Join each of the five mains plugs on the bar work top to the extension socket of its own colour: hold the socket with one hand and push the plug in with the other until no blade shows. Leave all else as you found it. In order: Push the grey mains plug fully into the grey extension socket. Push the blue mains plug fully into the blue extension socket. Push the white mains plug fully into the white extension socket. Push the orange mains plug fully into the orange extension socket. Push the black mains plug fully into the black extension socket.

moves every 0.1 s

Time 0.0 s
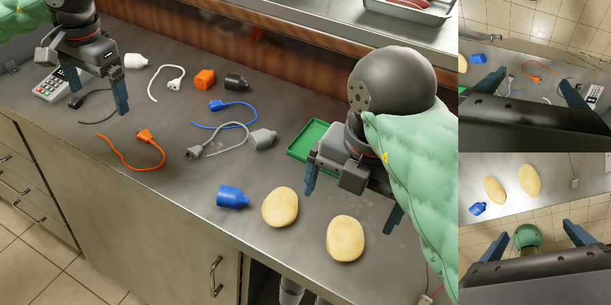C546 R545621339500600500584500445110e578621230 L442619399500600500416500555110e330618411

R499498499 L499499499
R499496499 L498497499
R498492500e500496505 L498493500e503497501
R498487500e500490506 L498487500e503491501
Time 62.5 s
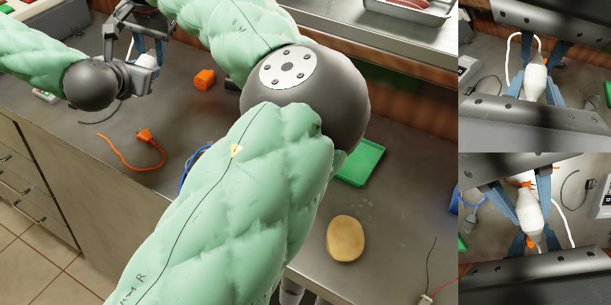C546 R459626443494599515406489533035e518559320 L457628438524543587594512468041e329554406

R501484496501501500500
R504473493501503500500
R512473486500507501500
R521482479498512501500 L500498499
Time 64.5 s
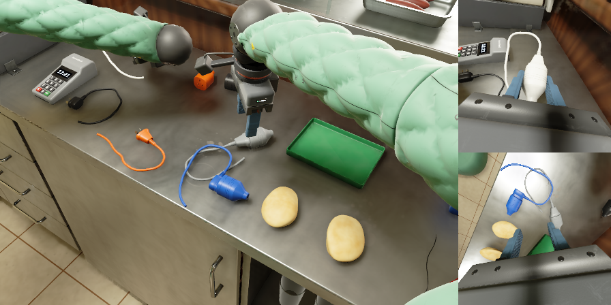C546 R511635401495599511476488596052e555552278 L442648488446549568579502561041e356575412

R500499498 L491511530499482498500
L491512529499482498500
L491514528500482498500
L492515527500482498500
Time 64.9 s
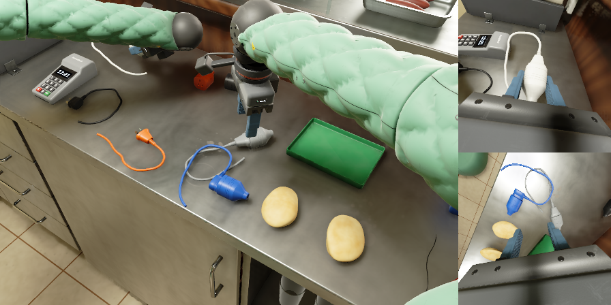C546 R511635401495599510476489596052e555552277 L438654501432552551560501580041e368585412

L493518524500482498500
L494521520500483498500
L495524512500485498500
L496524505500489499500
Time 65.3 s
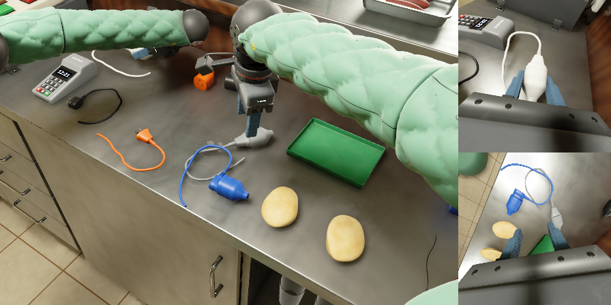C546 R511635401495599510476489596052e555552277 L436664509423555532539501592041e384598409

L497522500500494500500
L499517498500498500517
L499509497
hold
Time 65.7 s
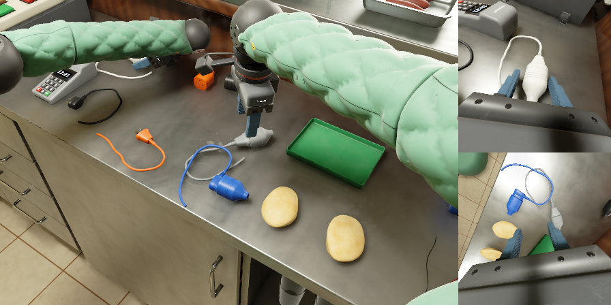C546 R511635401495599511476489596052e555551277 L436671509422555530536501593058e388605408

hold
hold
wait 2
L499498498
hold
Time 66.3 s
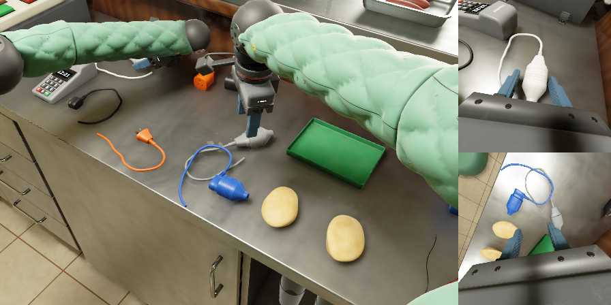C546 R511635401495599510476489596052e555552277 L436671509422555530536501593058e389605408

hold
R498498500
hold
R499499499
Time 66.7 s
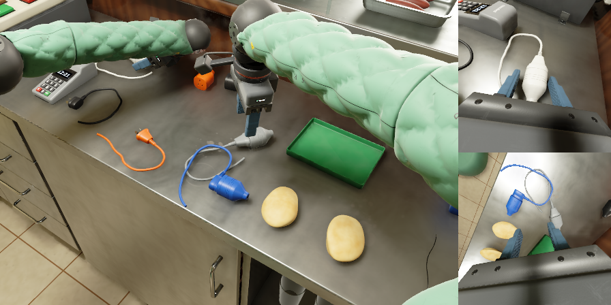C546 R510635401495599510476489596052e555552278 L436671509422555530536501593058e389605408

hold
hold
R493501502500503500500 L502485497499501500500
R486504505500506500500e491503521 L506474496499503499500
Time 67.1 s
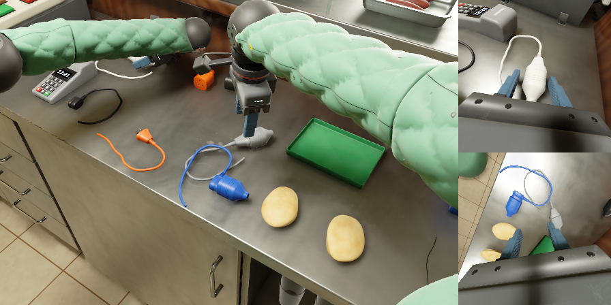C546 R510635401495599511478489597052e554552278 L436670509422555530537502593058e388604408

R480506508499508501500 L508474496497507498500
R478506509499509501500 L508484495494511498500
R477508510499510501500 L510490494492515497500
R477507511499511501500 L514490494492516497500
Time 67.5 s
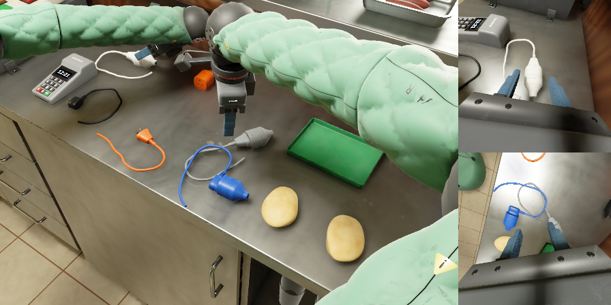C546 R501639406495599510490490599052e550550286 L441662508429560537551507586058e382596410

R476508510499511501500 L516490493492517497500
R476508510499511501500 L517493491491517497500
R477508510500510501500 L516493491491516497500
R477507509500511501500 L516495491491516497500
